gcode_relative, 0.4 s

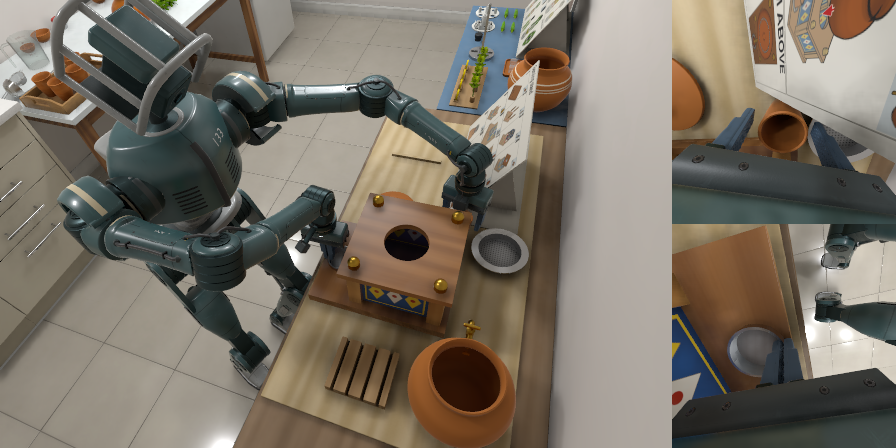R 339 117 47, 1 0 -100, -96 -28 -1, 3. L 581 383 73, 0 0 -100, 100 1 0, 78. Base. Camera 799 -334 955, -43 46 -78, 80 59 -9

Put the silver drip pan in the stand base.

T1 G91 G1 X0.1 Y-0.1 Z0.0 A0.3 B0.4 C0.0 S14.4
T2 G91 G1 X0.0 Y-0.1 Z-4.5 A0.4 B-0.2 C0.0 S73.1
